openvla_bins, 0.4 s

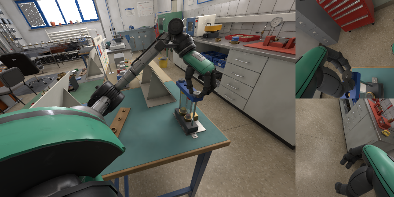R 549 50 12, 11 82 56, 32 -56 76, 41, tips 15 19 124, 24 75 125, 6 74 125, -10 40 66, -21 39 59. L 179 -24 401, 15 83 54, -67 -32 67, 22, tips 19 -27 124, 25 -63 124, 5 -65 125, -10 -43 56, -22 -42 51. Base. Head 49 29. Camera 449, -11 -82 -57

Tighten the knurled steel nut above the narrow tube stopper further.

128 128 128 128 128 128 109 128 128 128 128 128 128 128 128 128 128 128 128 128 128 128 128 128 128 128 128 128 101 126 134 128 128 122 129 129 123 128 128 130 132 128 129 131 128 128 128 128 128
